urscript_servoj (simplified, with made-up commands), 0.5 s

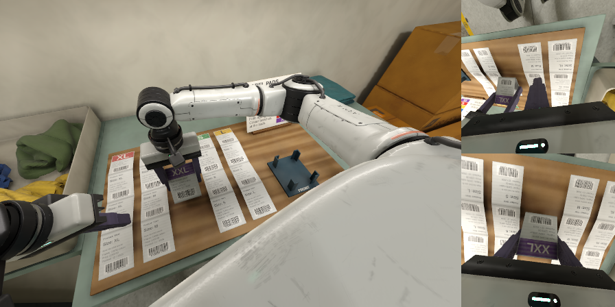R joints 76 25 -80 100 78 -95 86, 438 -76 62, 0 0 -100, 23 97 0, 78. L joints 92 50 -96 132 76 -65 75, 386 86 111, 24 -33 -91, 22 93 -28, 0. Torso joints 337. Camera 135 -43 503, 55 -36 -76, -55 -83 0
right: servoj([1.3274, 0.4435, -1.4031, 1.7426, 1.3647, -1.6654, 1.5066])
right: rq_move(100)
left: servoj([1.6123, 0.8679, -1.6715, 2.3101, 1.3265, -1.1398, 1.3071])
left: rq_move(255)
set_torso([0.337])

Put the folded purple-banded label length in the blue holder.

right: servoj([1.3359, 0.7574, -1.3100, 2.0228, 1.4615, -1.7326, 1.4702])
right: rq_move(105)
left: servoj([1.6125, 0.8692, -1.6713, 2.3107, 1.3267, -1.1397, 1.3064])
